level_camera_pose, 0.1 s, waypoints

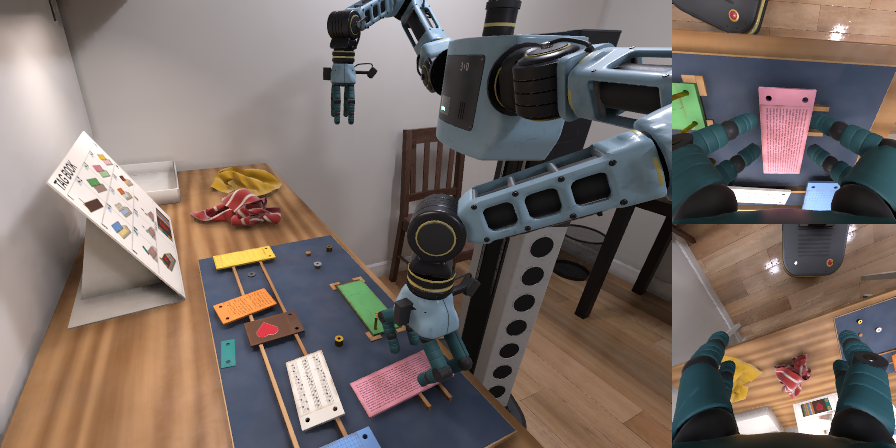R 20 146 1015, 0 100 0, 8 0 -100, 112, tips 19 -66 131, 19 66 131, -19 66 131, -19 -66 131. L 129 402 374, 1 100 -2, 46 -2 -89, 49, tips 19 33 116, 19 -32 116, -19 -32 116, -19 32 116. Base. Camera 440, 1 43 90, 100 -2 0
R505536504500600500508500400112t500500500i500500500m500500500r500500500 L532601344501600498546498411049t500500500i500500500m500500500r500500500 B500500500

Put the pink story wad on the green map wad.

L532606343509599504542500409049t500499500i500500501m500500501r500500501
